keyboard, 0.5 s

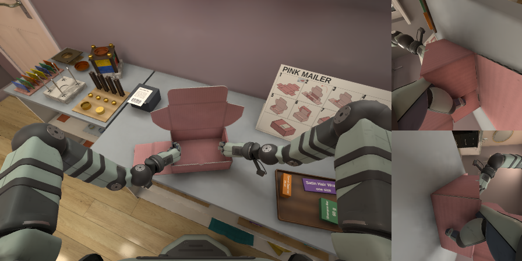R 129 671 390, -12 74 66, -99 -8 -9, 4, tips 18 31 103, 20 47 104, 4 48 103, -10 49 102. L -95 663 382, -8 51 85, -99 2 -11, 0, tips 12 -34 104, 17 -43 106, 2 -44 105, -11 -44 103. Base. Head 0 54. Camera 711, 0 81 58, 100 0 0

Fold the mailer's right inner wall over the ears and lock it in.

R> a1 x4
